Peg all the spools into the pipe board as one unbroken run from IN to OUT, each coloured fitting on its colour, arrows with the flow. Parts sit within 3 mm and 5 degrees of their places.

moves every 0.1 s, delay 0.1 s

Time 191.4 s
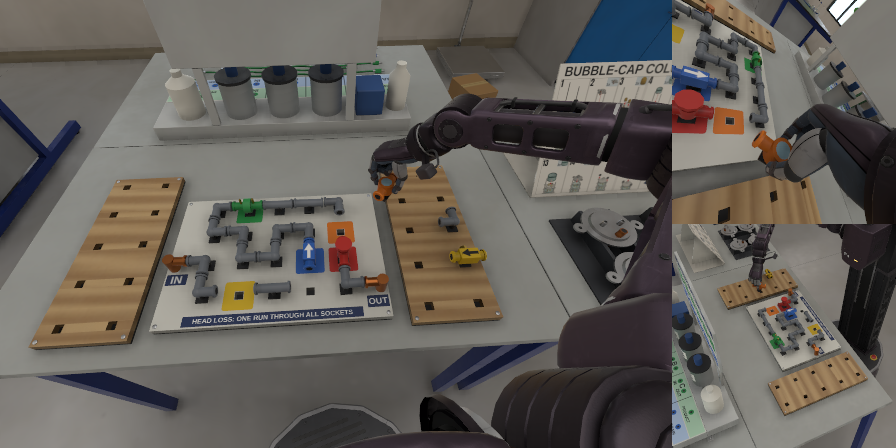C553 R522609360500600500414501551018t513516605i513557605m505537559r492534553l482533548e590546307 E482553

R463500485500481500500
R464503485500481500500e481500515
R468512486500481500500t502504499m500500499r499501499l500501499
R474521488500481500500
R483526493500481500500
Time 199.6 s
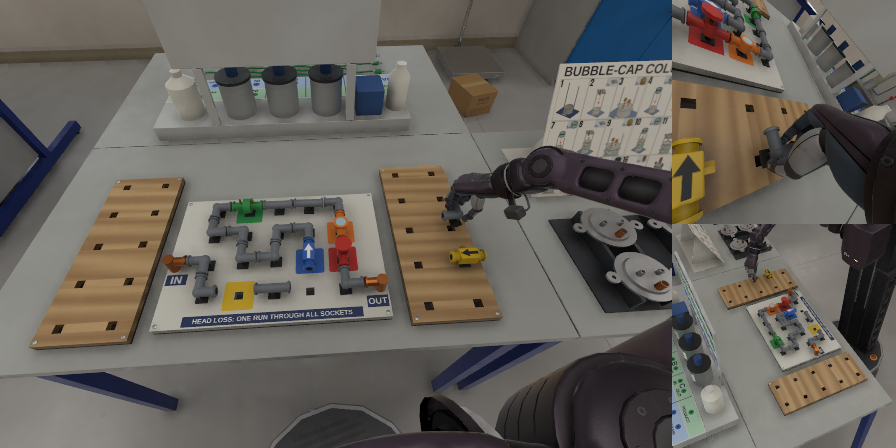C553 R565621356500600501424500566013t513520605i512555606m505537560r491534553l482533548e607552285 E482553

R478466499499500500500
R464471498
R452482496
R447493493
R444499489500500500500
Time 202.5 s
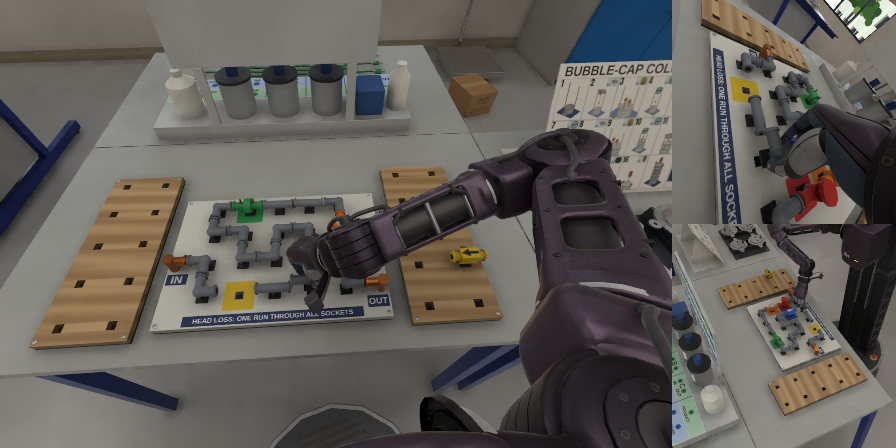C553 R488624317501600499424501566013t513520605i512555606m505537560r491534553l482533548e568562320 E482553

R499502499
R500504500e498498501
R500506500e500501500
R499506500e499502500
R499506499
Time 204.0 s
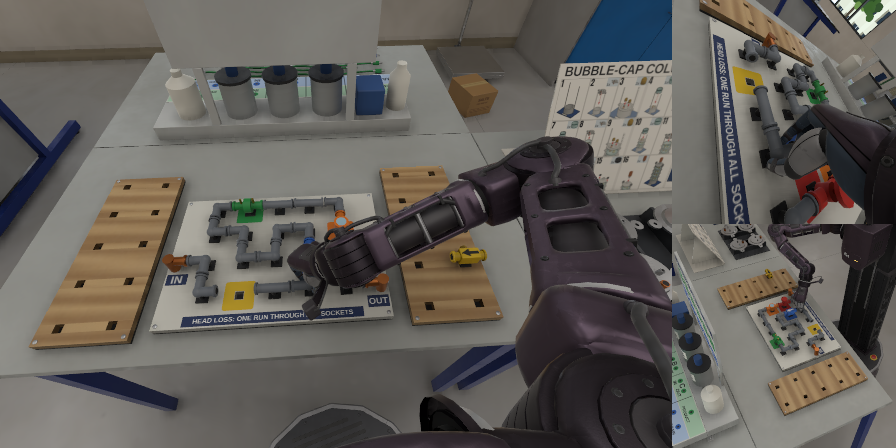C553 R488630317502600499426502567013t513520605i512555606m505537560r491534553l482533548e567566320 E482553

hold
R499500500t500502500i501498500
R499501500t501500500i500499500
Rt500498500i500502500
R499500499t500496500i500505500
R499496499t500490499i500513499m500500501r500500501l500500501
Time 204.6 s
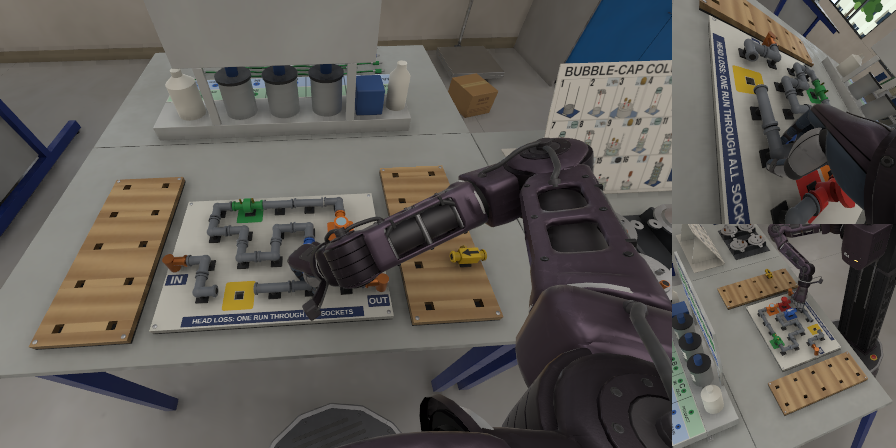C553 R488630317502600499426502567015t513518605i513556606m505537560r491534553l482533548e567566320 E482553

R499491499t500483499i500520499
R500483499t500488499i500515499m500500502
R500477500500501500500t500493500r500500501l501500501
R503471503500504500500i500502500
R509469507500507500500
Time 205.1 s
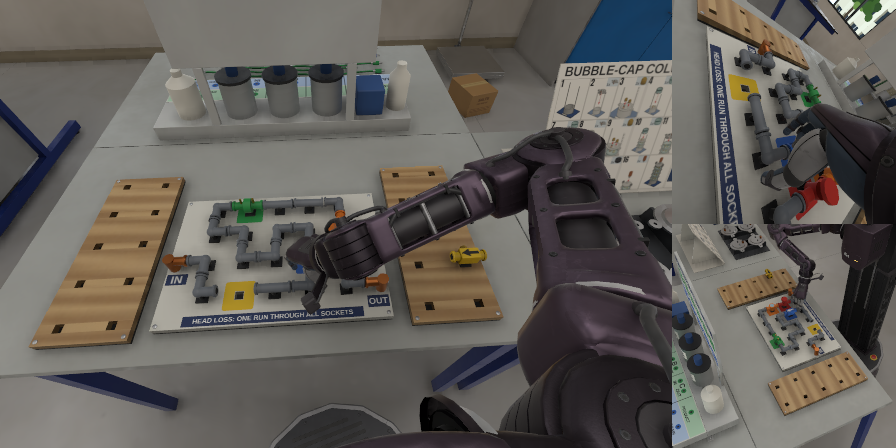C553 R488623317502600499426502568039t513504604i513575605m505537562r492534555l482533549e567562320 E482553

R523475516500509500500e525480490
R535484524500511500500e536484482
R545493527500512500500e545489474
R548498525500512500500e544493470
R549500522500511500500e542494467
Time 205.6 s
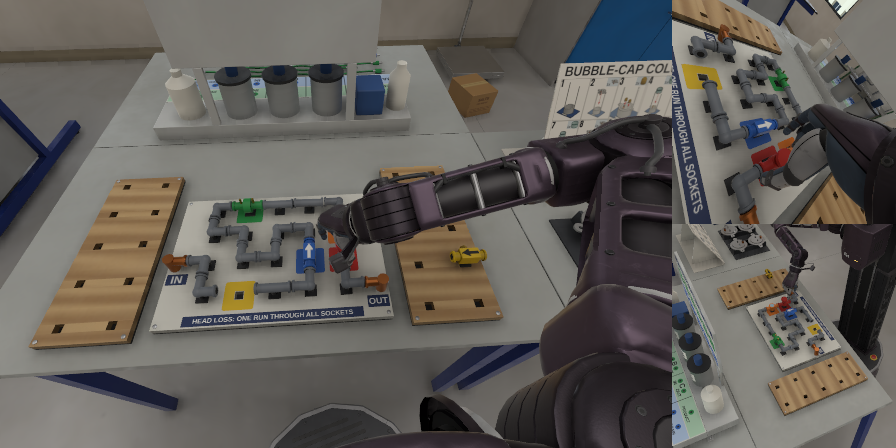C553 R504614327501600499439502580040t513504604i513575605m505537562r492534555l482533550e581554314 E482553

R550499519501511500500e538497464
R551499516501512500500e536497462
R553500512501512500500
R553500508500512500500
R553500505500511499500
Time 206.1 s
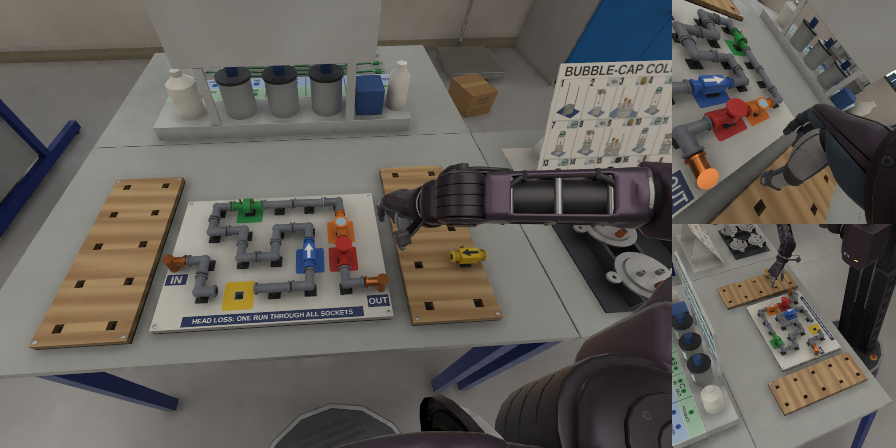C553 R530614336500600499457501590040t513504604i513575605m505537562r492534555l482533550e600552296 E482553

R553500502500511499500
R554500498500512500500
R553502495501512500500
R550506493501511499500
R539516492500511499500e507502471
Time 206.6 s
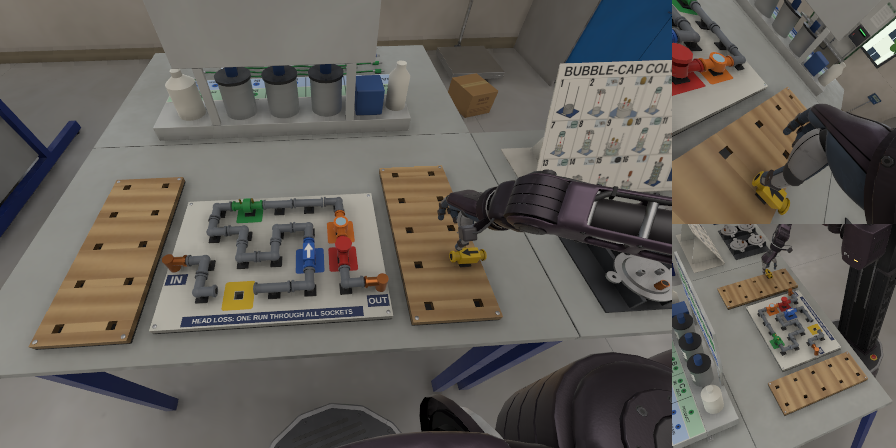C553 R560615336500600500478500598040t513504604i513575605m505537562r492534555l482533550e613551269 E482553

R525524494500511500500
R511523497500510500500
R504517499500508500500
R500509500
hold
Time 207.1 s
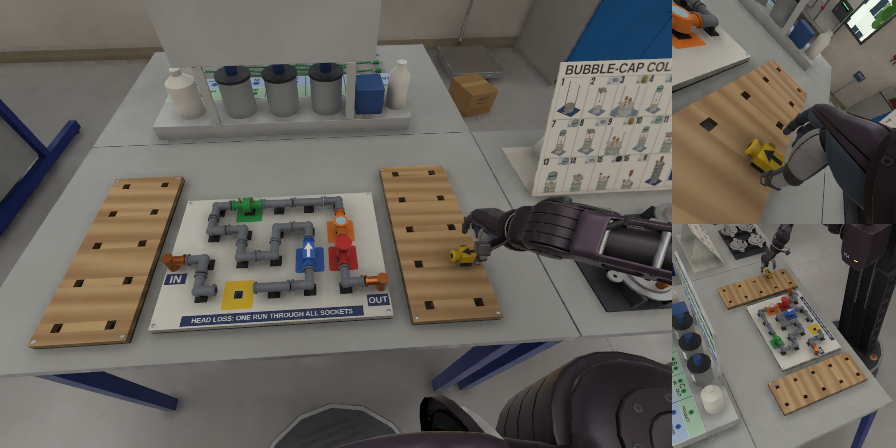C553 R567623334500600500492500600040t513504604i513575605m505537562r492534555l482533550e613552267 E482553

hold
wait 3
R498500500
R499501500
R499501501
hold
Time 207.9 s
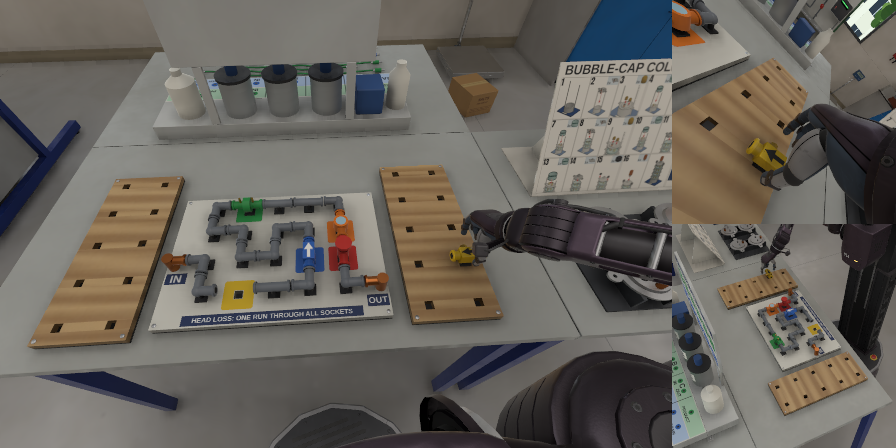C553 R567624334500600500493500600040t513504604i513575605m505537562r492534555l482533550e613552268 E482553

R499500500
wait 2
R499507500500501499500t500505500i500495500
R499513500
R499514500i500495500
R499510500t500504500i500495500
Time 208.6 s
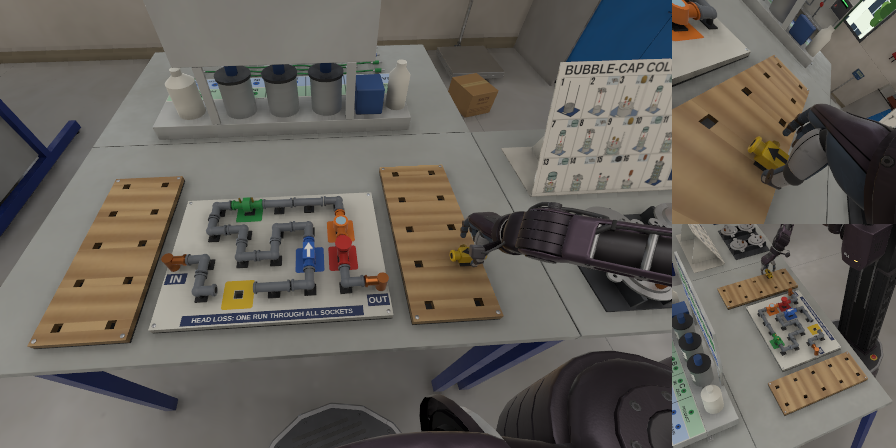C553 R567627335501600500493500600035t513507604i513572605m505537562r492534555l482533550e613552270 E482553

Ri500495500
Rt500503500i500495500
Rt500504500i500495500
Rt500504500i500495500
Rt500504500i500495500
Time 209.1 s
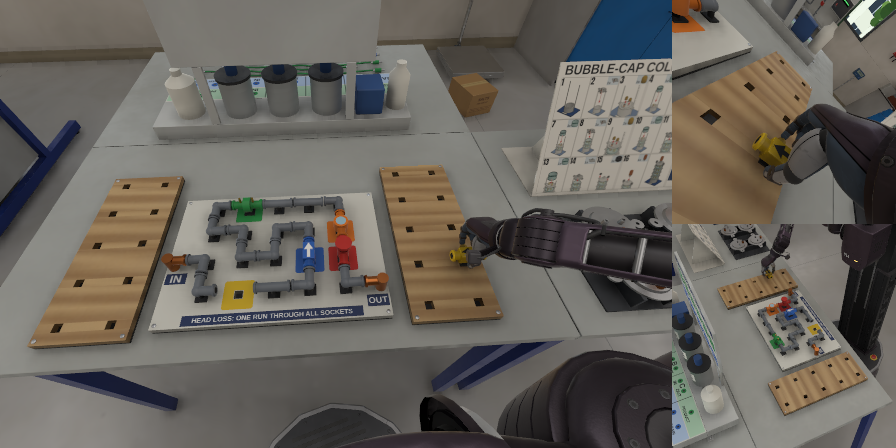C553 R567629335501600500493500600027t513511604i513565605m505537562r492534555l482533550e612552271 E482553

Rt500504500i500495500
Rt500504500i500495500
Rt500504500i500498500
Rt500501500i500498500
Rt500504499i501495499m500500499r500500499l500500499
R499496500m500500497r500500498l500500498
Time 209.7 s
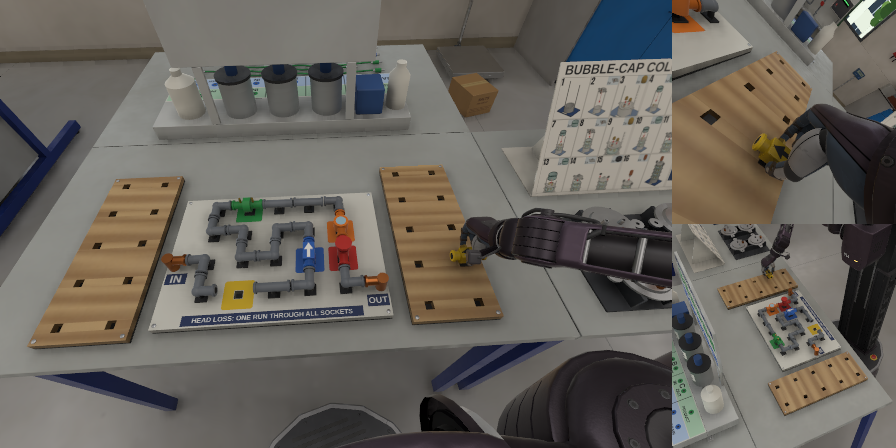C553 R567629335500600500493500600020t513516605i513560606m506537562r492534555l482533550e612552271 E482553

R499491500t500505499i501494499
R499484499i500494499m500500497r500500498l500500498
R499479499500499500500m500500498r500500498
R498477500500494500500i500495499
R497477500500489500500l500501499
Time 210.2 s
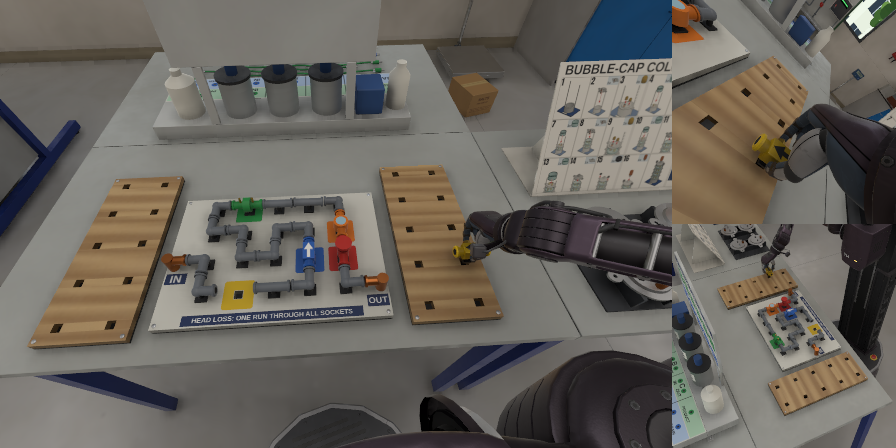C553 R567624334500600500493500600019t513516604i513559605m506537558r492534552l482533547e613552268 E482553

R494476499500484500500
R491474498500481500500e501498488
R484477497500480500500
R478482496500480500500
R472489495500480500500
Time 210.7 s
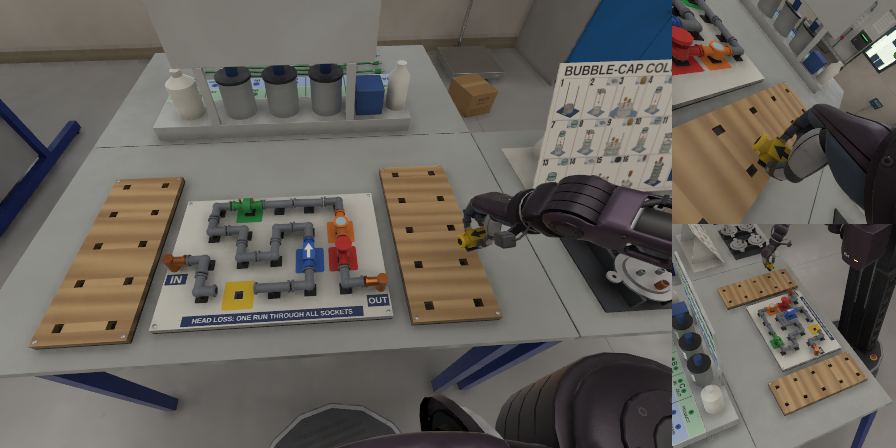C552 R563611334500600500463500593019t513516604i513559605m506537558r492534552l482534546e614551264 E482553

R470495495500480500500
R470499495500480500500
R470500495500481500500
R469500494500481500500
R469500494500480500500
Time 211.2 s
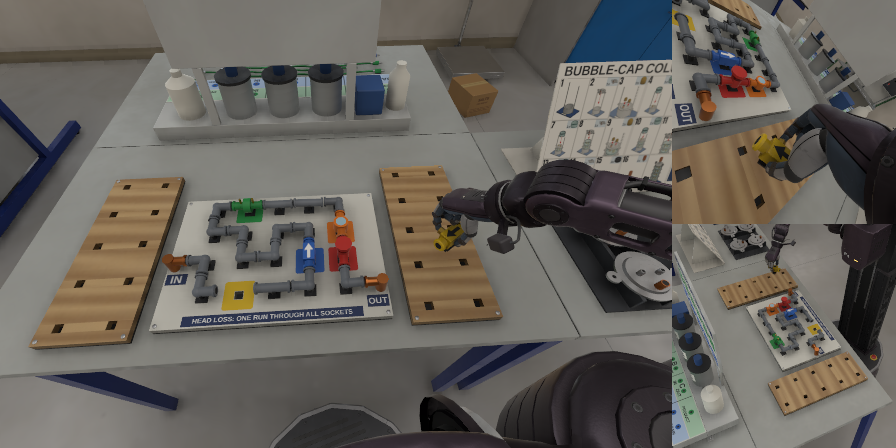C553 R550609331501600500436500577019t513516604i513559605m506537558r492534552l482534546e613550270 E482553

R470500494500480500500
R469500494500480500500
R469500494500481500500
R469499494500480500500
R469499494500480500500
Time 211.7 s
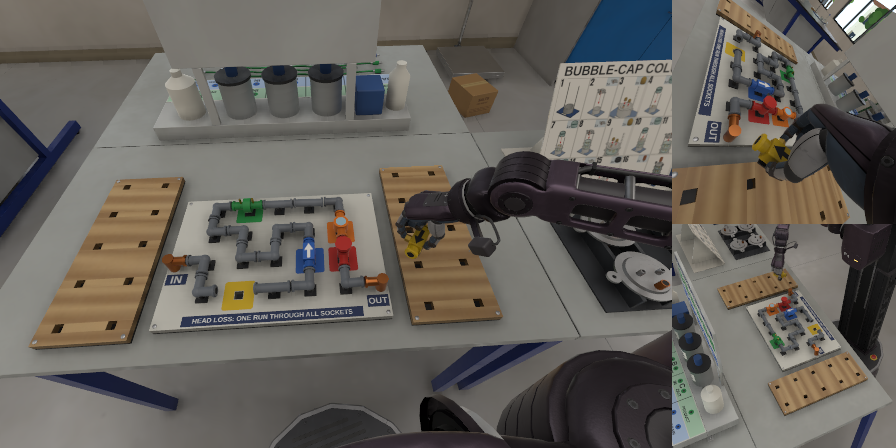C553 R533609328501600501412500547019t513516604i513559605m506537558r492534552l482534546e607552284 E482553

R469500494500480500500
R470500494500481500500
R470500494501481500500e483498527
R469500494501480500500e480497528
R470499494500480500500e478500527
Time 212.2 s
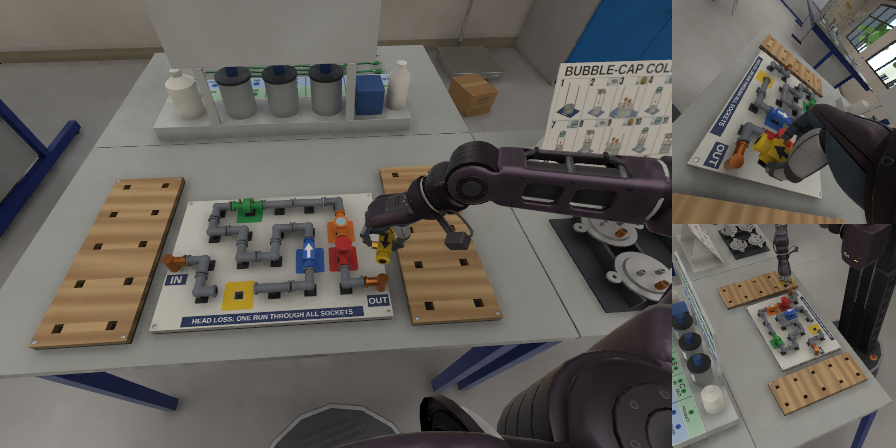C553 R519609325501600501401500517019t513516604i513559605m506537558r492534552l482534546e601552295 E482553

R470499494500480500500
R470500494500481500500
R469500493500481500500
R470500493500481501500
R470500494500480501500
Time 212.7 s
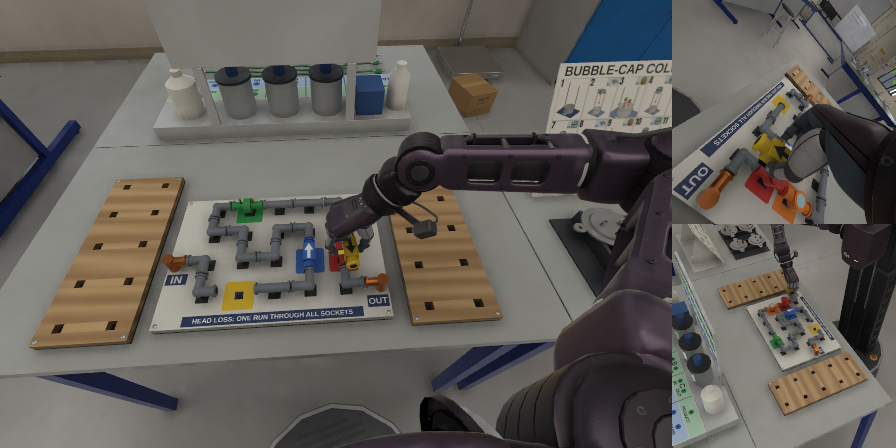C553 R504609322500600502402501482019t513516604i513559605m506537558r492534552l482534546e588553309 E482553

R470499494501480500500
R470499494501480500500
R470500493500481500500e464502519
R470500493500481500500e464501517
R470499494500481500500e464501515
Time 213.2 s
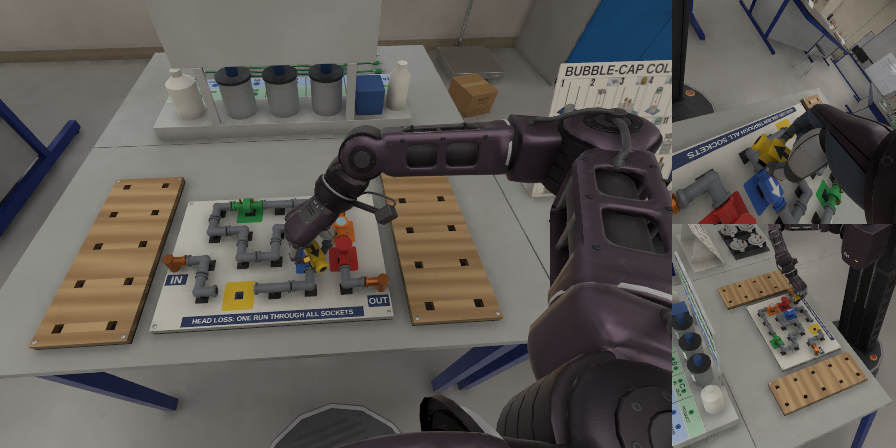C553 R489610319499600502414500449019t513516604i513559605m506537558r492534552l482534546e572555319 E482553

R470499494501480501500
R470499494501480501500
R470500493500481500500
R470500493500481500500
R469500493500480500500
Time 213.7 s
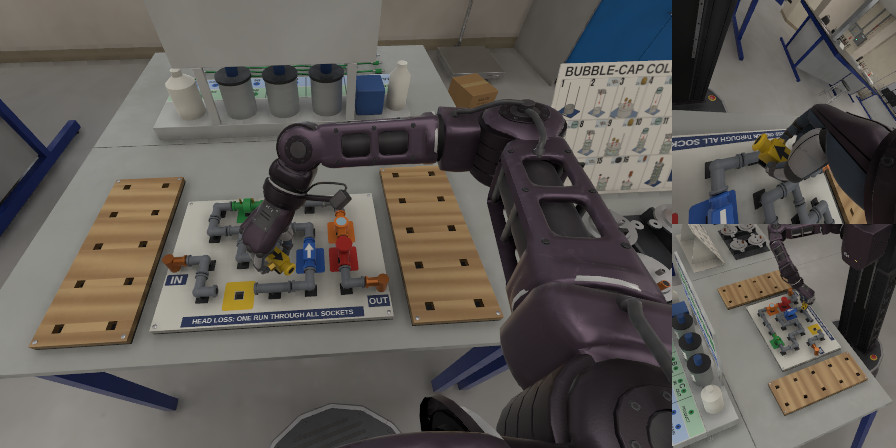C553 R472610316498600501439500421019t513516604i513559605m506537558r492534552l482534546e547558326 E482553

R470500493501480500500e458502502
R471504493501481500500e457497500
R474510494501481500500e457493498
R479518495500480500500e457492496
R484522497500480500500e461498494
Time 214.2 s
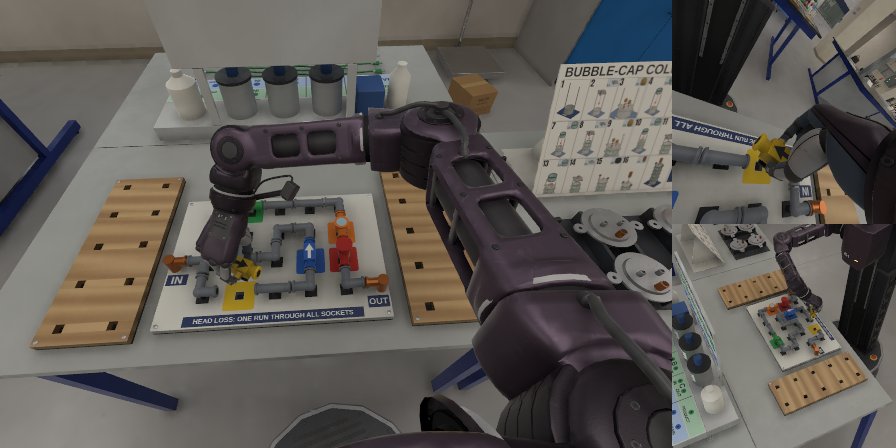C553 R459612313497600501467500406019t513516604i513559605m506537558r492534552l482534546e529558326 E482553

R490523498501481501500e469503493
R495520498501481501500e473503493
R499516498500483500500e479497493
R499511499500487500500e481498495
R500504500501493500500e491496497
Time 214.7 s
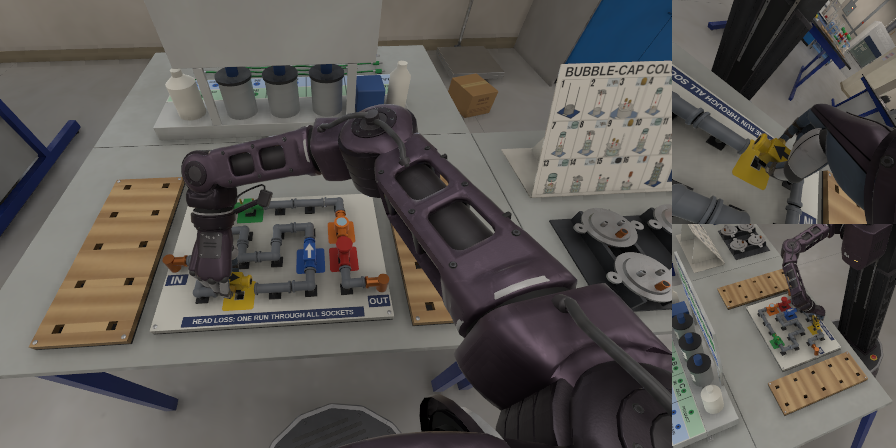C553 R455623312497600499503500400019t513516604i513559605m506537558r492534552l482534546e512557322 E482553

R500501499
hold
R500500498500500500500
hold
hold
hold
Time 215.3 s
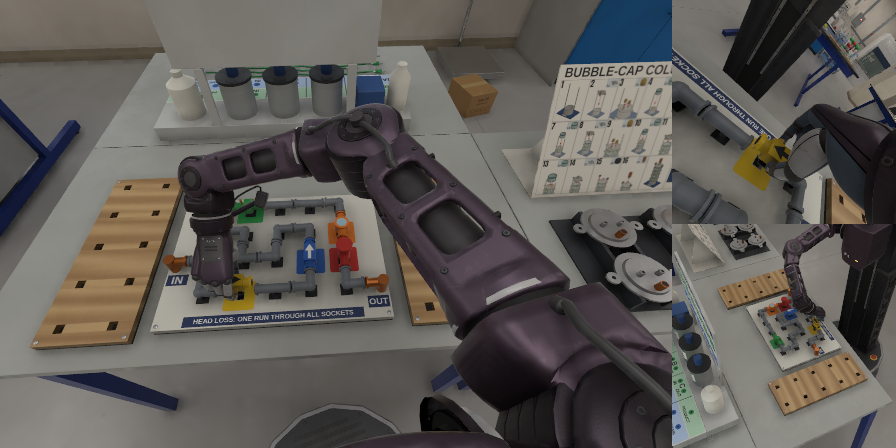C553 R455624312497600500507500400019t513516604i513559605m506537558r492534552l482534546e511557322 E482553

hold
hold
R501499498
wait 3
R499500499
R499501498501499499500
R499501498
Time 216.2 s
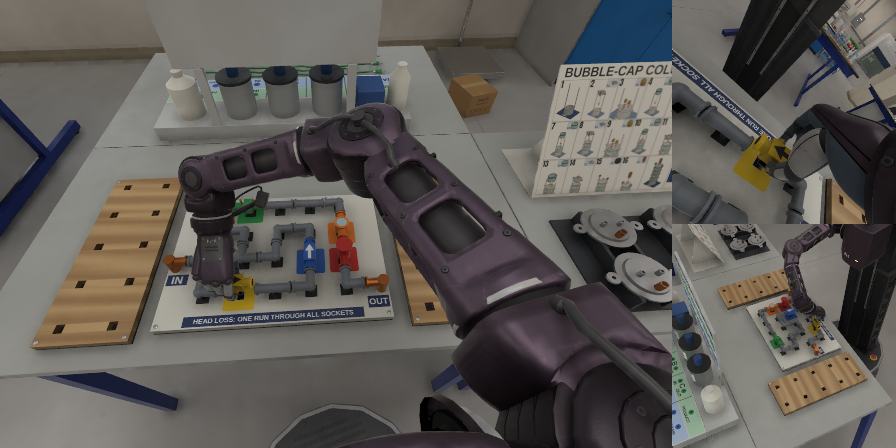C553 R455624312497600500507500400019t513516604i513559605m506537558r492534552l482534546e512557322 E482553

R499503498
R499505499
R500506499
R500505499
R500505499
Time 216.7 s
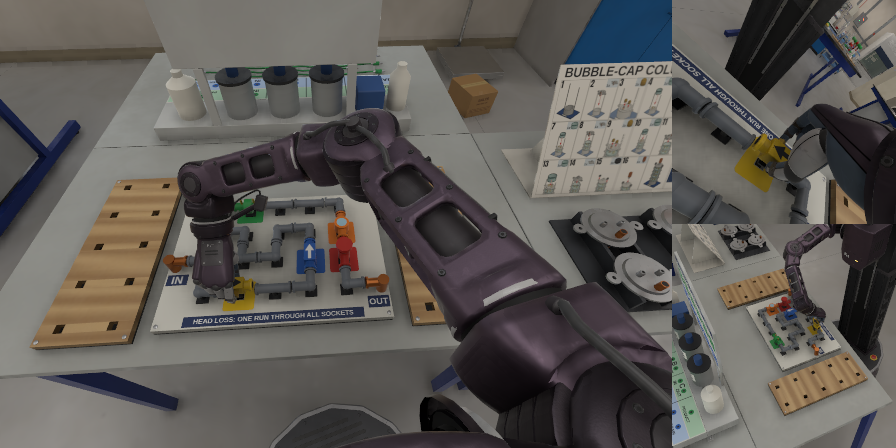C553 R455627312498600501508501400019t513516604i513559605m506537558r492534552l482534546e511558322 E482553

R500505499
R500504499
R500503499
R499502499
R499502499
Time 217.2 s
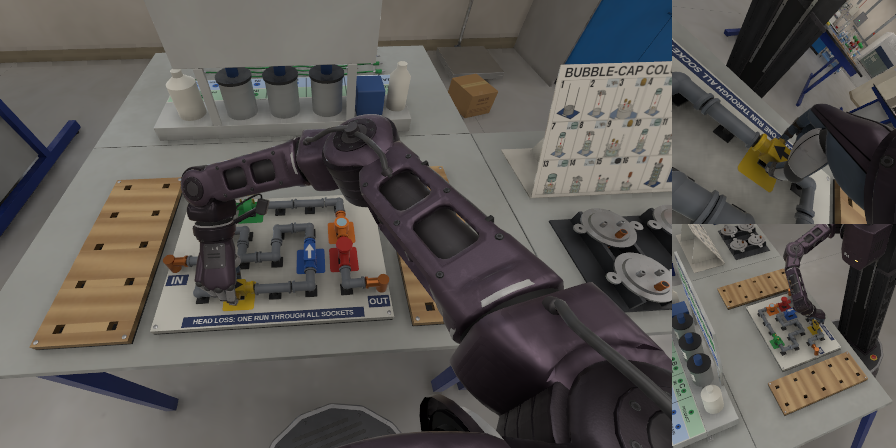C553 R455629312498600501507501400019t513516604i513559605m506537558r492534552l482534546e510560321 E482553

R500504499
R500505499
R500504499
hold
hold
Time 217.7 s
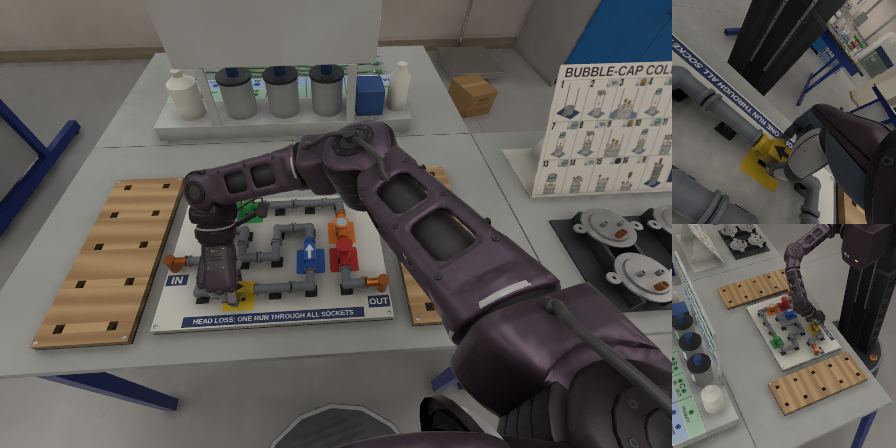C553 R455631312498600501507501400019t513516604i513559605m506537558r492534552l482534546e510561321 E482553

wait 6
Rt500503500i500497500
R500501499t501500500i500499500
Rt500498500i500502500
R499500499t500496500i500504500
R499496499t500489500i500513500m500500501r500500501l500500501
R500491498t500487500i500516500m500500503r500500502l500499502
R500483499t500491500i500512500r500499502
R500477500500501500500m500500503r500500502l501499502
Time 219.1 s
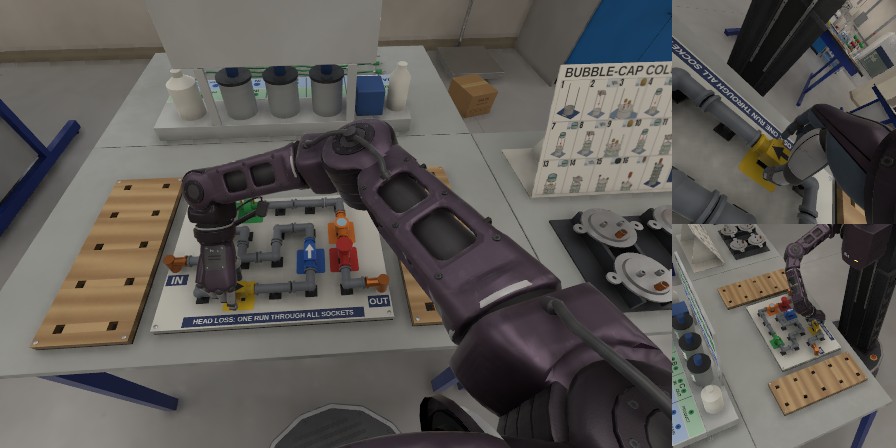C553 R455629312498600501508501400034t513506605i512570606m506537559r492534552l482534547e510560321 E482553

R501474503500506499500r500500502
R504475508500512499500l500500501
R508480518500517500500t500501500l500500501e521484507
R513486528500519500500m500500501
R516488533500520499500
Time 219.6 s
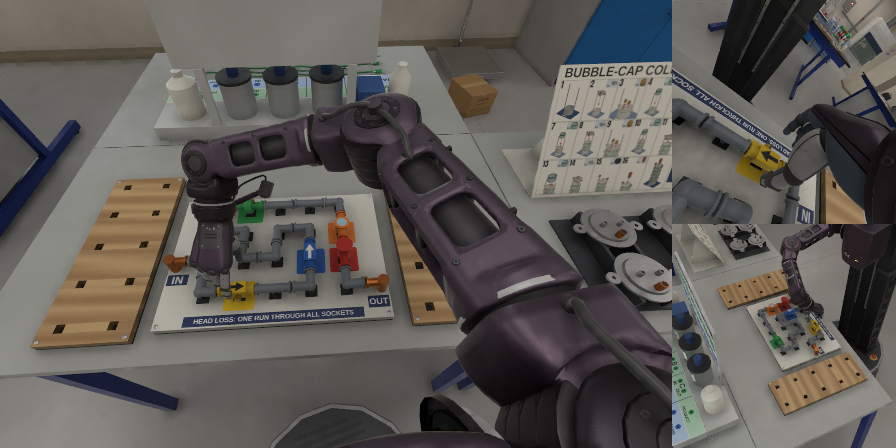C553 R457618317498600501489501401041t513503604i512576606m506537562r492534555l482533549e519553325 E482553

R515488534500521499500
R515486534500521500500
R515486534500521500500
R515485534500520500500
R515486533500520499500
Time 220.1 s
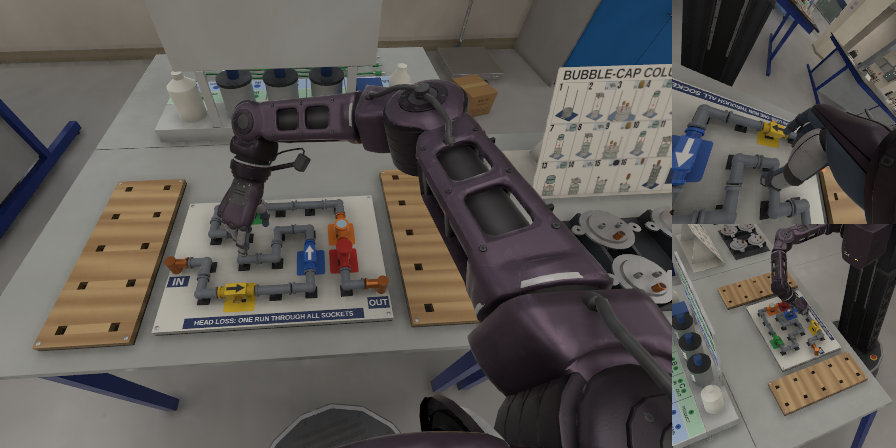C553 R465612335499600501454500411040t513503604i512576606m506537563r492534555l482533550e530551327 E482553

R513488529499520499500
R511490524500520500500
R508492518500517500500
R505494511500513500500
R502497505500508500500
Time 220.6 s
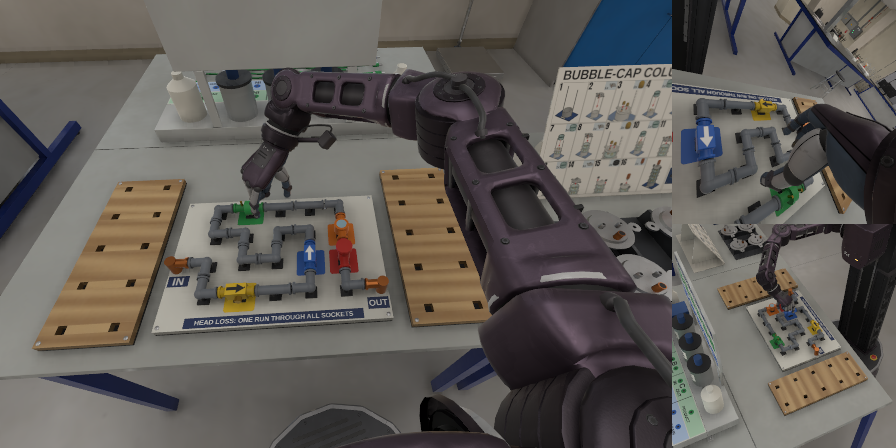C553 R471607348500600500428500431040t513503604i512576606m506537563r492534555l482533550e537550327 E482553

hold
hold
hold
hold
hold
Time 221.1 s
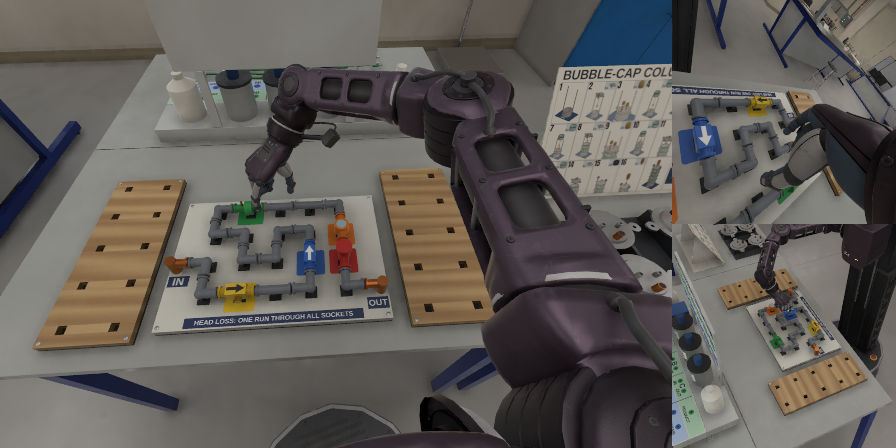C553 R471607349500600500425500434040t513503604i512576606m506537563r492534555l482533550e538549327 E482553

hold
hold
hold
hold
hold
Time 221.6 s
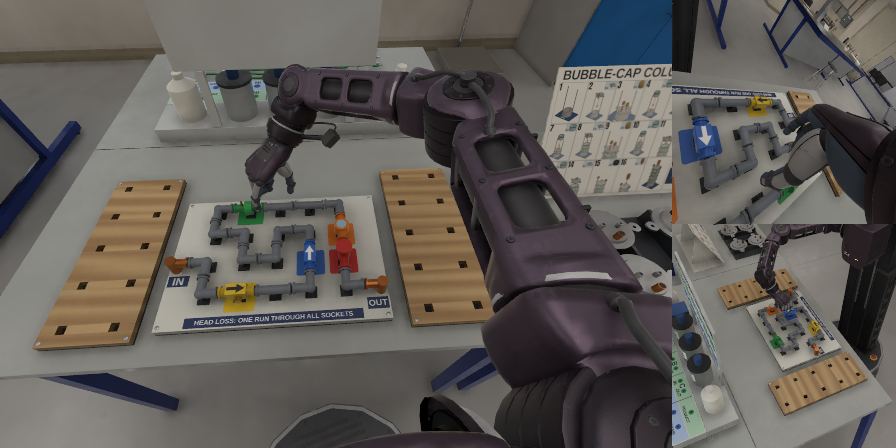C553 R471607349500600500425500434040t513503604i512576606m506537563r492534555l482533550e538549327 E482553

done
